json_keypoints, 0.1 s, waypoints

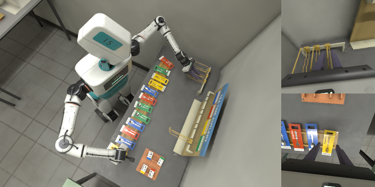R 463 -308 73, -14 -3 -99, 22 -98 0, 67. L 499 575 102, 78 24 -57, 29 -96 0, 26. Base. Camera 543 -257 1311, -21 29 -93, 71 70 5
{"right": {"points": [479.5, -305.1, 191.4, 453.5, -266.1, 72.7, 472.5, -350.7, 72.4]}, "left": {"points": [404.9, 546.6, 171.3, 505.5, 553.4, 102.4, 492.0, 597.4, 102.3]}, "base": [0.0, 0.0, 0.000]}

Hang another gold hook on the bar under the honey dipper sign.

{"right": {"points": [480.2, -304.9, 191.6, 454.2, -265.9, 72.9, 473.3, -350.5, 72.6]}, "left": {"points": [405.1, 546.2, 171.8, 501.5, 565.9, 102.4, 495.6, 585.0, 102.5]}, "base": [0.3, 0.2, 0.001]}
